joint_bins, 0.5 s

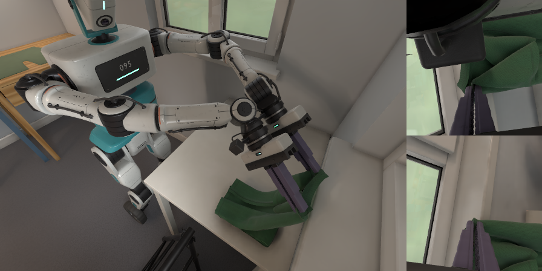R joints 92 -8 -91 32 -140 64 151, 804 -73 1074, 80 -27 -54, -56 0 -83, 5. L joints 98 12 -104 54 65 -39 -35, 805 57 1074, 81 -18 -55, -56 1 -83, 4. Torso joints 375. Base. Camera 734 -354 1507, -41 57 -72, 82 58 -1

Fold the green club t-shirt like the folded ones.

129 124 129 120 130 125 124 0 128 127 129 125 130 128 125 0 128 128 128 128
